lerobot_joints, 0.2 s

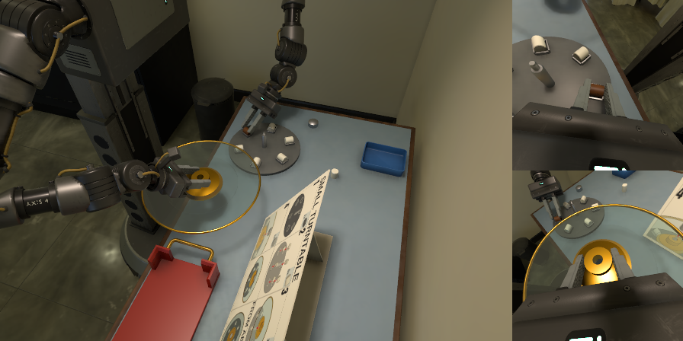R joints -4 59 -35 131 -29 -18 -137, 337 -190 914, 38 71 -60, 88 -47 0, 48. L joints 65 40 -121 100 -21 19 -151, 326 131 820, -33 -70 -63, -91 42 0, 25. Torso joints 834. Base. Camera 756 -706 1665, -29 59 -75, 91 41 -3
{"right_j1.pos": -3.8, "right_j2.pos": 58.8, "right_j3.pos": -34.8, "right_j4.pos": 131.1, "right_j5.pos": -29.2, "right_j6.pos": -18.1, "right_j7.pos": -137.0, "right_grip.pos": 43, "left_j1.pos": 65.1, "left_j2.pos": 39.7, "left_j3.pos": -121.4, "left_j4.pos": 100.1, "left_j5.pos": -20.7, "left_j6.pos": 18.9, "left_j7.pos": -151.4, "left_grip.pos": 23, "t1.pos": 834.3, "forward.pos": 0.0, "left.pos": 0.0, "turn_left.pos": 0.0}

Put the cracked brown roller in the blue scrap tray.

{"right_j1.pos": -4.2, "right_j2.pos": 59.2, "right_j3.pos": -34.6, "right_j4.pos": 131.5, "right_j5.pos": -28.7, "right_j6.pos": -17.8, "right_j7.pos": -137.1, "right_grip.pos": 32, "left_j1.pos": 65.5, "left_j2.pos": 40.1, "left_j3.pos": -121.3, "left_j4.pos": 100.9, "left_j5.pos": -20.9, "left_j6.pos": 18.6, "left_j7.pos": -151.2, "left_grip.pos": 12, "t1.pos": 834.9, "forward.pos": -0.1, "left.pos": 0.0, "turn_left.pos": 0.0}
